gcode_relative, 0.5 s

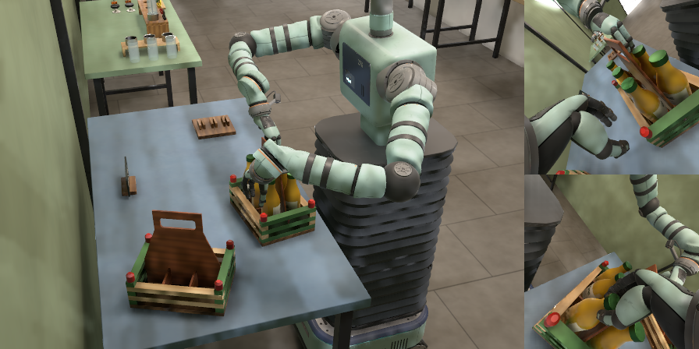R 369 60 169, 2 0 -100, -15 99 0, 18, tips 13 23 104, 18 54 105, 3 54 106. L 471 249 161, 0 -1 -100, -26 97 -1, 35, tips 13 -15 104, 18 -64 105, 3 -63 105. Base. Camera 802 1418 1019, -24 -81 -54, -96 29 -1

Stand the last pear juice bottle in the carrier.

T1 G91 G1 X-0.3 Y-0.1 Z-9.2 A0.0 B0.0 C0.0 S2.8
T2 G91 G1 X0.0 Y0.0 Z0.0 A0.0 B0.0 C0.0 S35.8
